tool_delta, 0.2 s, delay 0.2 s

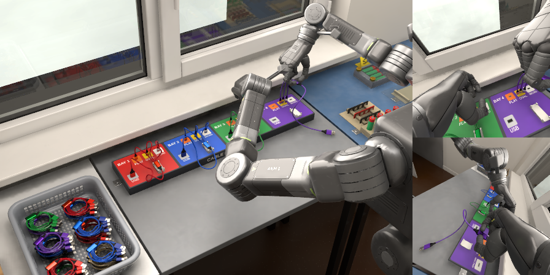R 293 1013 1392, 11 98 -18, -84 0 -55, 3, tips 19 34 107, 19 58 108, 7 45 63, -10 43 56, -22 42 51. L 162 1054 1375, 29 90 32, 50 14 -85, 6, tips 17 -32 106, 18 -63 108, 6 -44 74, -10 -40 66, -21 -39 60. Base. Camera 1160, 0 67 75, 100 0 0

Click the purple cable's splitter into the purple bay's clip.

R501499491500500500497t501507496i501492495m500500500r500499500l501499501 L500500500500500500501t500500500i500500500m500500499r500500499l500500500 B500500500
